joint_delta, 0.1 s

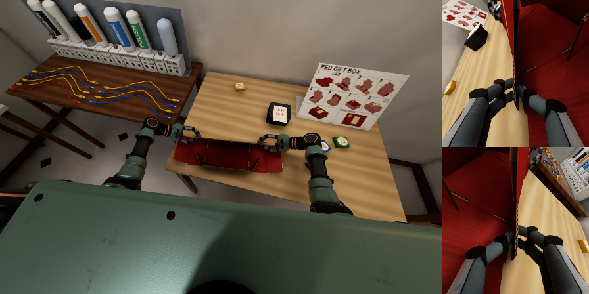R joints 11 14 71 70 -77 -45, 525 -163 48, 23 79 -57, 78 20 60, 0, tips 0 -9 145, 12 8 146, -12 4 146. L joints 12 17 69 74 -77 -47, 525 189 47, 23 -79 -56, -78 20 -60, 0, tips 0 9 145, 12 -7 147, -12 -4 146. Torso joints 756. Base. Camera 116 7 738, 46 5 -89, 12 -99 0

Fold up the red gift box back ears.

R512500482504494647501t500514494i500486493m500491496 L513499484497490653501t500487493i500519490m500506497 B500500500
